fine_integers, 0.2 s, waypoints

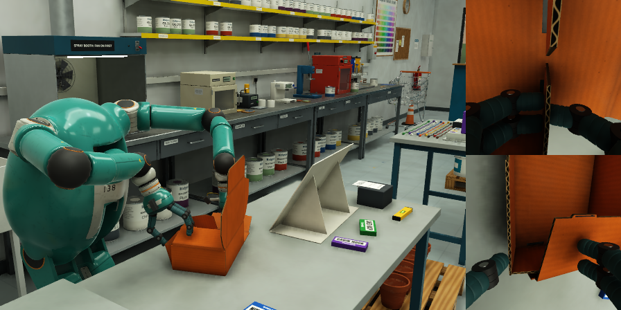R 410 -105 898, 45 10 -89, 87 18 46, 69, tips 0 -44 144, 12 42 145, -12 43 145. L 502 125 834, 12 1 -99, -9 100 0, 0, tips 0 9 128, 12 -6 129, -12 -6 129. Base. Camera 990 -1254 1438, -33 92 -23, 94 34 1
40959,-10476,89769,17614,21737,5315,6918,0,-4387,14397,1151,4194,14547,-1152,4288,14523,50189,12483,83407,-1402,30155,140,0,0,948,12779,1151,-567,12929,-1152,-570,12934,0,0,0

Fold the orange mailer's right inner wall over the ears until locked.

42437,-9872,89508,17384,21938,5450,6993,0,-4323,14447,1151,4350,14508,-1152,4375,14578,49883,12675,82392,-1406,30258,222,0,0,-227,12146,1152,366,12478,-1152,348,12506,2,6,-1
